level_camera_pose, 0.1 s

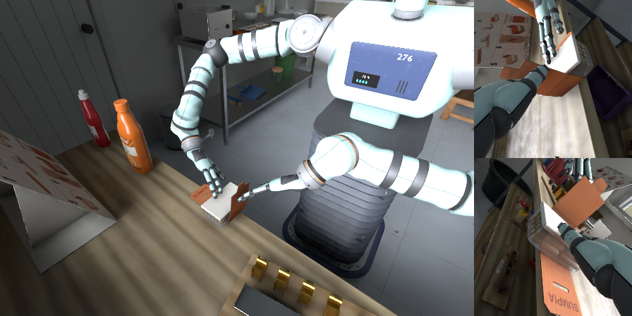R -92 529 529, 10 97 -23, 41 -25 -88, 25, tips 47 87 62, 22 121 81, 4 130 84. L 85 468 380, -12 96 -24, 96 6 -26, 23, tips 47 -87 62, 22 -118 85, 4 -128 86. Camera 1258, -1 63 78, 100 2 0
R477632382510597477541475412025t500500500i500500500m500500500 L521617345488596476596506474023t500500500i500500500m500500500

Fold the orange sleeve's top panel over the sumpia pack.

R477633382510597478541476412023i499499501m500495505 L516617349490597477597504474024i501498497
